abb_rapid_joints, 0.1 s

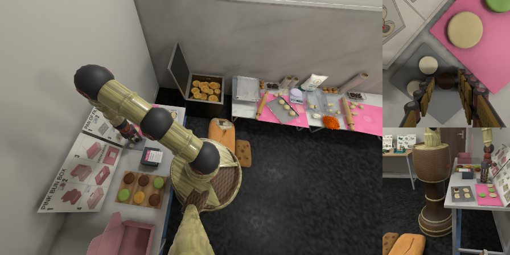R joints -4 58 -2 110 -1 14 -156, 572 35 29, -1 0 -100, -33 -94 1, 42. Torso joints 341. Base. Camera 13 139 1031, 23 -37 -90, -85 -53 1
MoveAbsJ [-3.7,58.2,-2.4,110.3,-0.7,13.8,-156.4], vmax, fine, tool0;
g_MoveTo 42.3;
Set_torso [341.0];
Set_base [0.0,0.0,0.0];

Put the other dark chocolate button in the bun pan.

MoveAbsJ [-3.7,58.3,-2.2,110.3,-0.8,13.4,-156.3], vmax, fine, tool0;
Set_base [0.2,0.0,0.0];
